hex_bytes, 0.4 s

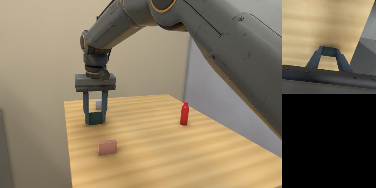R -152 298 684, -5 99 12, -93 0 -37, 48. Camera 319, 1 28 96, 100 -5 0

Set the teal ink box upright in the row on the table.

800800800800800800547
